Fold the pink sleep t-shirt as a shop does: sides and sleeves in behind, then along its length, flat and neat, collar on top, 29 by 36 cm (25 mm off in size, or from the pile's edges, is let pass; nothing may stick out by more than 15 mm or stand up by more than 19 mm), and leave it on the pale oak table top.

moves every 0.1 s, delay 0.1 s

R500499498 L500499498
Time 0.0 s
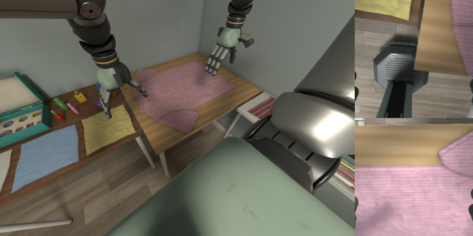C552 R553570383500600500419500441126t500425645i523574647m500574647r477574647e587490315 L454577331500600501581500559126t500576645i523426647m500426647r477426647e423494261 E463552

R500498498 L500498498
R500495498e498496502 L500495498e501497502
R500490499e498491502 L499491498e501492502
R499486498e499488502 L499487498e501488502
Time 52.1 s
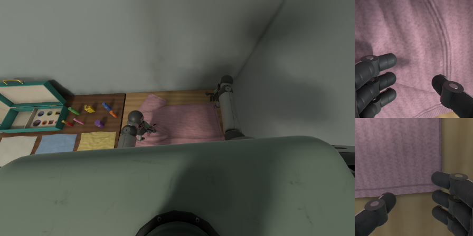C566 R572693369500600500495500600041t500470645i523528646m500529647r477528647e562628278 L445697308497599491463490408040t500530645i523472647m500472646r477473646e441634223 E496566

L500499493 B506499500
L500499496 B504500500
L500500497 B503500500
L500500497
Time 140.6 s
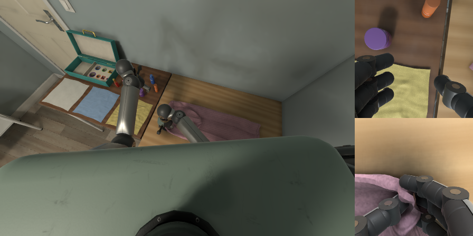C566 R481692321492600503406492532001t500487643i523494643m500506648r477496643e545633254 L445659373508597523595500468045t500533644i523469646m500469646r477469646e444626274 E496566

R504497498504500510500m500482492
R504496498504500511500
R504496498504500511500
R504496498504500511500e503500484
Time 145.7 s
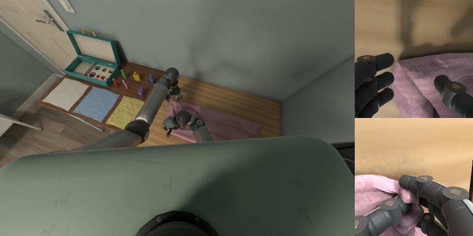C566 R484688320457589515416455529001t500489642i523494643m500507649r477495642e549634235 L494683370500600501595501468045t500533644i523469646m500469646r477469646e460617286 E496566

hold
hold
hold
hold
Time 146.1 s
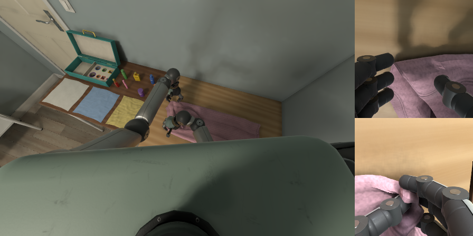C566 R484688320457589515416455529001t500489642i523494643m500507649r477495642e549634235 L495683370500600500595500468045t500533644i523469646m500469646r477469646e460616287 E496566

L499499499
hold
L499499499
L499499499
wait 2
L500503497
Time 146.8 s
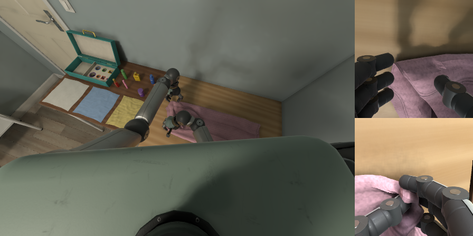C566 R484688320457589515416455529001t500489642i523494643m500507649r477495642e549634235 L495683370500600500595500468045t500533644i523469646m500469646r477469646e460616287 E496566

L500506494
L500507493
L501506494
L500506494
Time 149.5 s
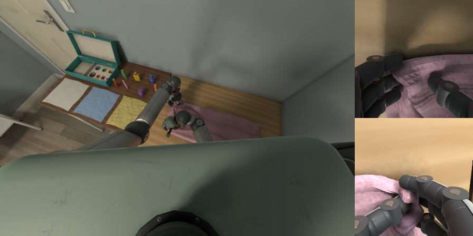C566 R484688321457589515416455529001t500489642i523494643m500507649r477495642e549634235 L497693366500600500595500468028t500524645i523480646m500479646r477480646e459618286 E496566

L502501498t500496500i500505500m500504500r500505500
L502501498t500496500m500504500r500505500
L502501498t500496500i500505500m500504500r500505500
Lt500496500i500505500m500504500r500505500e498498505
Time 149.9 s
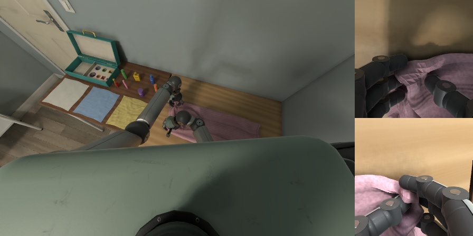C566 R484688321457589515416455529001t500489642i523494643m500507649r477495642e549634235 L498693366500600500595500468021t500521644i523484647m500482646r477484647e460617286 E496566

L501501498i500505500m500505500r500505500
L501501498t500496501i500505500m500505500r500505500
Li500505500m500505500r500506500
Lt500496501i500505500m500505500r500506500
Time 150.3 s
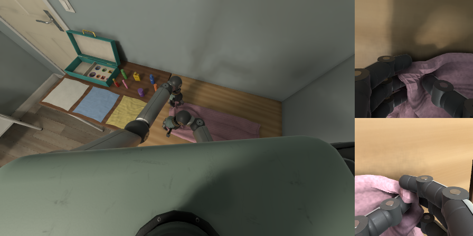C566 R484688321457589515416455529001t500489642i523494643m500507649r477495642e548634235 L499693365500600500595500468014t500518645i523489647m500487647r477488647e459617286 E496566

L500502498t500495500i500506500m500505500r500507499
Lt500500499i500506500m500506500r500507499
Lt500500499i500506499m500507499r500508499
Li500506499m500507499r500507499
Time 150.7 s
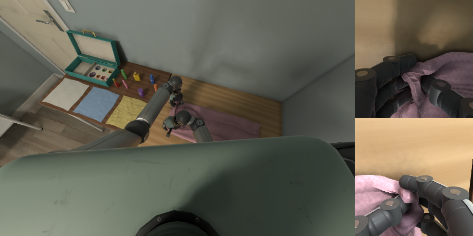C566 R484688321457589515416455529001t500489642i523494643m500507649r477495642e548634235 L499693365500600500595500468009t500517645i523494648m500491648r477493648e459617287 E496566

Lm500507499
Lt500499500m500507499
Lt500491497i500505498m500506497r500507497
Lt500482493i500509496m500510495r500511495
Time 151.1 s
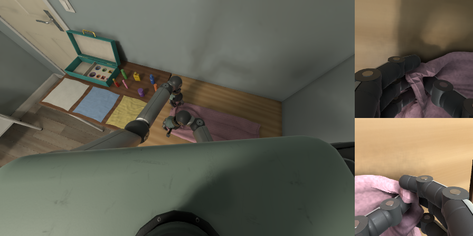C566 R484688321457589515416455529001t500489642i523494643m500507649r477495642e548634235 L499693365500600500595500468006t500519645i523498647m500495648r477497648e460617287 E496566

Lt500474488i500513493m500513493r500514493
hold
Lm500514493r500511494
hold
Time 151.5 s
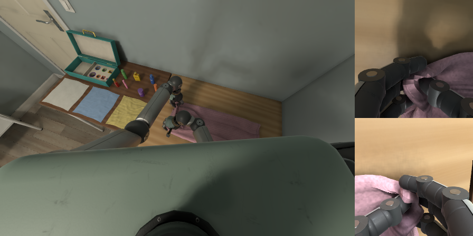C566 R484688321457589515416455529001t500489642i523494643m500507649r477495642e548634235 L499693365500600500595500468001t500513644i523506643m500494647r477502645e459617286 E496566

Li500504498
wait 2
Li500502499
Le498497505
Le496495508
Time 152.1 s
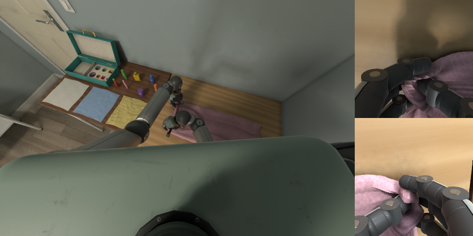C566 R484688321457589515416455529001t500489642i523494643m500507649r477495642e548634235 L499693365500600500595500468001t500512643i523509642m500493647r477503645e459617286 E496566

Le496494509
Le496493509
R501497498501500500500 L500499498501500499500
R502494498502500499500 L501495498502500499500
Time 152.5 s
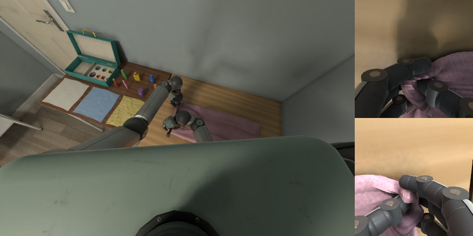C566 R484688321457589515416454529001t500489642i523494643m500507649r477495642e549634235 L499693365500600501595500468001t500512643i523509642m500493648r477503645e457615289 E496566

R503492497503500499500 L502491498503500499500
R504491497504500499500 L503489498504500499500m500517492
R506491497504500499500 L504489497505500498500i500502499m500518492
R506491496503500499500 L504488497505500498500
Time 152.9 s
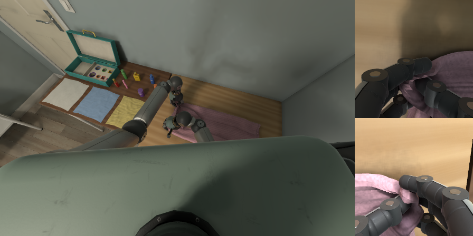C566 R485685320458589519415455527001t500489642i523494643m500507649r477495642e553634233 L500690365501600505595500467000t500510642i523509642m500492648r477505644e457618286 E496566

R506490496503500499500 L505488497505500499500
R507489496504500499500 L506487498505500499500
R508489496504500499500 L507487497505500498500
R509489496503500499500 L508487497505500498500
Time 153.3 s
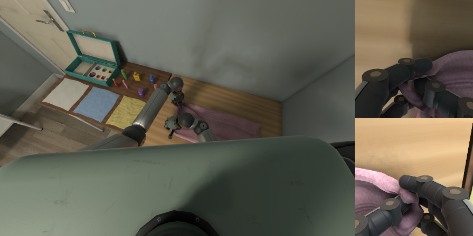C566 R489680318460588524414454524001t500489642i523494643m500507649r477495642e559634230 L502684364504599513595501467000t500509642i523510641m500491648r477505644e455622280 E496566

R510489495503500498500 L509488496505500498500
R511489495503500498500 L510487497506500498500t500484492
R512491495503500499500 L511487496506500498500
R512493495503500500500 L512488496506500498500e495502498
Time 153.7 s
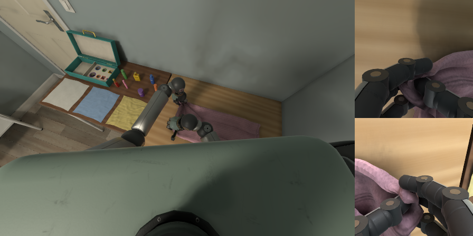C566 R493676317462588527413455522000t500489642i523494643m500507649r477495642e562633228 L506680363507598520594500467000t500508642i523510641m500491649r477506644e454624278 E496566

R513495494503500499500 L514490496505500498500e496501500
R513496494502500499500 L513492496504500498500i500502499e499500501
R513496494502500499500 L514494495m500520491
R513497494 L515494495502500499500
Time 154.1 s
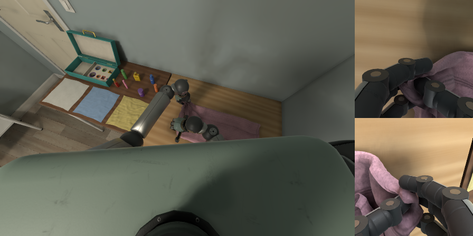C566 R498674315462587531413455521000t500489642i523494643m500507649r477495642e567632224 L512675362509596527594500467000t500508642i523510641m500491649r477505644e452624277 E496566

R514497494502500500500 L515495495502500499500
R514497494502500500500 L515496495502499499500
R514498494502500499500 L516496494502500499500
R514498494 L515496494
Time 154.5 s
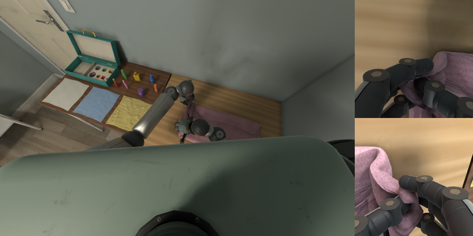C566 R505673313463587533413455519000t500489642i523494643m500507649r477495642e573630219 L519673360510595530595500468000t500508642i523511641m500491649r477505644e454624277 E496566

R514498494501500499500 L516497494501500500500
R513498494 L515498495
R512498495 L514498495501500499500
R511499495501500500500 L514498495
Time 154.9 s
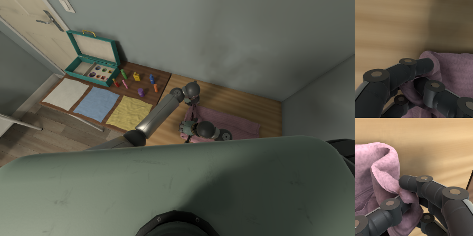C566 R511672311464587534412456519000t500489642i523494643m500507649r477495642e573629215 L526672357510594531595501467000t500508642i523511641m500491649r477505644e456623278 E496566

R511500494 L513498495
R510499495 L512498495
R506499497 L507499496
L502499498
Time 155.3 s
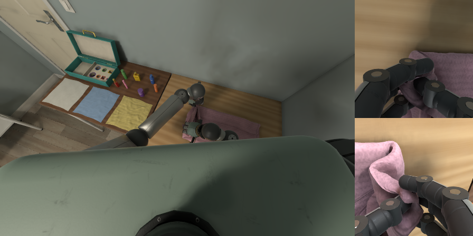C566 R516672309463586535412456518000t500489642i523494643m500507649r477495642e576627213 L531672356511594532595500467000t500508642i523511641m500491649r477505644e458622279 E496566

hold
hold
hold
R500499498
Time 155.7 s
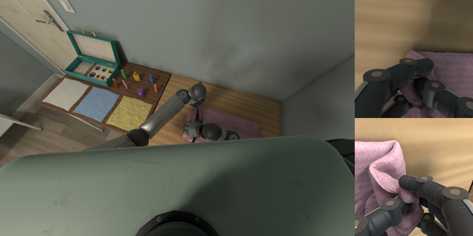C566 R516672309464586535412456518000t500489642i523494643m500507649r477495642e576627213 L532672355511594532595500467000t500508642i523511641m500491649r477505644e458622279 E496566

R499499498
R498500499 L498499500
R496500500 L495499500501499500500 B500499498
R495499500 L493500501 B500499495
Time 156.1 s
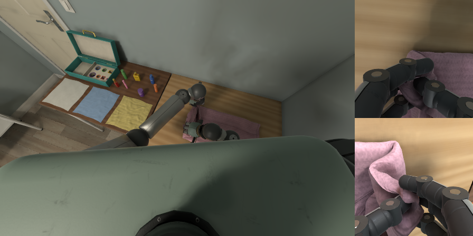C566 R516672309464586535412456518000t500489642i523494643m500507649r477495642e576627213 L532672356511594532595500467000t500508642i523511641m500491649r477505644e458622279 E496566

R494499499500499500500 L492500501500499500500 B499498494
R493499500500498500500 L491499501500498500500 B499498493
R491499500500498500500 L488499501500498500500 B499497491
R489499500500498500500 L486499502500498500500 B499497489
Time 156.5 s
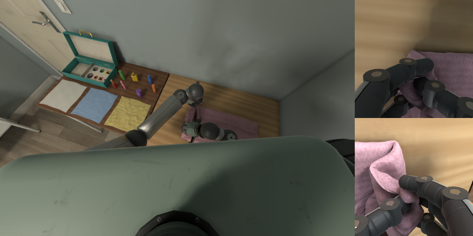C566 R513672310463586534412456517000t500489642i523494643m500507649r477495642e574628214 L528672356510594533595500470000t500508642i523511641m500491649r477506644e456623278 E496566

R488500501501498500500 L484499503500497500500 B499496488
R487500501501497500500 L483499502500497500500 B499496487
R487499500500497500500 L483500502500497500500 B499496486
R485499500500497500500 L480500503500497500500 B498495485
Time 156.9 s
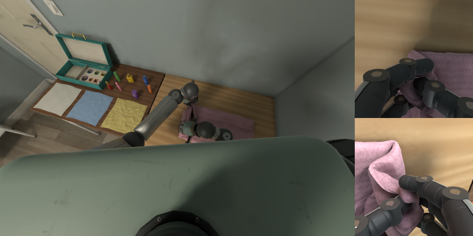C566 R508672311461586533411455513000t500489642i523494643m500507649r477495642e573630218 L520672358509594533597500474000t500508642i523511641m500491649r477505644e452625276 E496566

R484499501500497500500 L478499503501497500500 B498494483
R483499500500496500500 L478499502501496500500 B498494482
R482500500500496500500 L477500502500496500500 B498495481
R481500500500496500500 L474499503500496500500 B498494480
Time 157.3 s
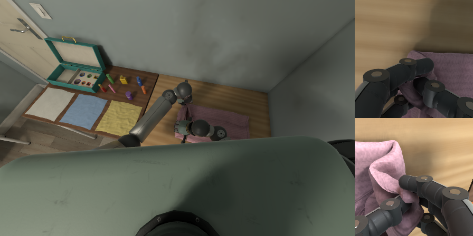C566 R501672311460586531411455508000t500489642i523494643m500507649r477495642e570631221 L512672359507594534598500478000t500508642i523511641m500491649r477506644e448626274 E496566

R480499500500496500500 L473499502500496500500 B498494480
R479499500500496500500 L472500501500495500500e488503495 B498493479
R479499500500496500500 L472499501500495500500e488503495 B497493477
R479500499500496500500 L471499501500495500500 B497493477
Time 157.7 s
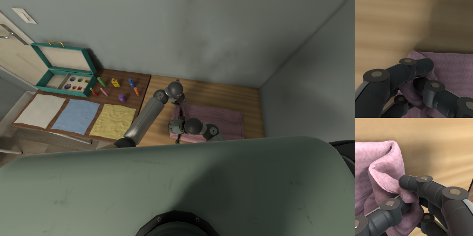C566 R493672312458586528410456503000t500489642i523494643m500507649r477495642e567633226 L500672360505594534599500485000t500508642i523511641m500491649r477506644e444628270 E496566

R479499498500495500500 L471499500500495500500 B498493477
R478499497500495500500 L470499499500495500500 B498493476
R477499498500495500500 L469500499500495500500 B497492475
R478500498500495500500 L469500499501495500500 B497492476
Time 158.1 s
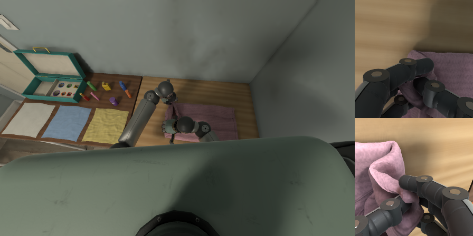C566 R483672312456586525410456496000t500489642i523494643m500507649r477495642e564634232 L487672360503594534600500492000t500508642i523511641m500491649r477505644e440630266 E496566

R478499497500495500500e491502510 L470499498501495501500 B498493477
R478499496500496500500e491501510 L470499497500495501500 B498493476
R477500496500496500500e491501510 L470500497500495500500 B497493476
R478499496500495500500e490501511 L470499497500495500500 B497493476
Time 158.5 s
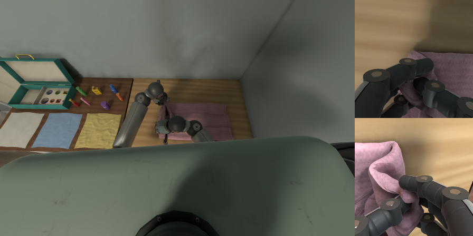C566 R473672311455587522411456490000t500489642i523494643m500507649r477495642e560635237 L474672360500594534600500499000t500508642i523511641m500491649r477506644e436631261 E496566

R479499495500495500500e490501511 L471499495500496500500 B497493476
R480499495500495501500 L472499495500496500500 B498492477
R480499495500496501500 L472500495500495500500 B498492477
R480499495500496500500 L472499495500495500500 B498493478
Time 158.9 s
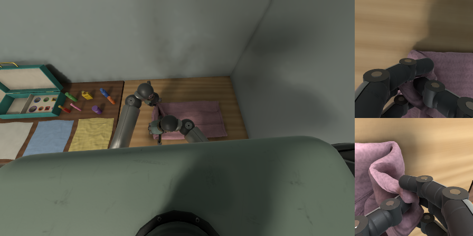C566 R464672309453586518412456483000t500489642i523494643m500507649r477495642e555635241 L461672358498594534600500506000t500508642i523511641m500491649r477506644e435633256 E496566

R481499495500496500500 L473500494500495501500 B497494478
R482499494500496500500 L475499494501496501500 B498494479
R482499494501496500500 L475499494500496500500 B498494480
R483499494500496500500 L477499494500496500500 B498494481
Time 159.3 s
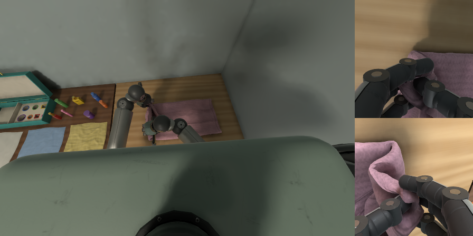C566 R454672307452586515413456477000t500489642i523494643m500507649r477495642e551635247 L447672356496594534599500513000t500508642i523511641m500491649r477506644e434634251 E496566

R486499495500496500500 L480499494500496500500 B498494482
R486499494500497501500 L480499494500497501500 B498495483
R487500495500497501500 L482499494500497501500 B498495485
R488499495500497500500 L483499494501497500500 B498495486
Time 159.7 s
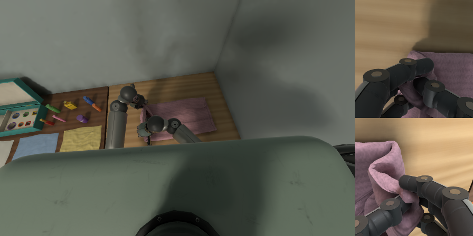C566 R448672305451586513415456473000t500489642i523494643m500507649r477495642e547634249 L438672353493594533598500518000t500508642i523511641m500491649r477506644e434634247 E496566

R489499495500498500500 L485499494501497500500 B499496487
R491499495500498500500 L487499495500497500500 B499497488
R492499496500498500500 L488500496 B499497489
R493499496500498500500 L490500496500498500500 B499497491
